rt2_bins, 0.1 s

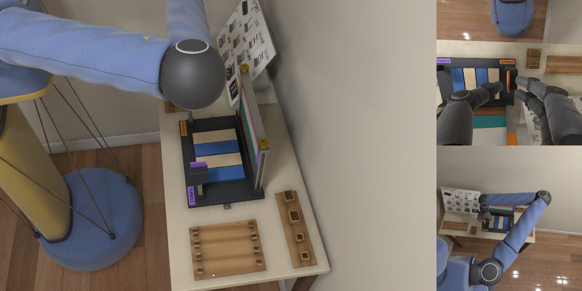R 567 -143 1094, 0 7 -100, 12 99 7, 24, tips 0 -25 176, 15 22 178, -15 22 178. Base. Camera 455 -1075 2066, 13 57 -81, 97 -22 0

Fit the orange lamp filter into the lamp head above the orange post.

0 120 128 140 128 129 128 212 128 128 128 128 128 128 128 128 128 128 128 128
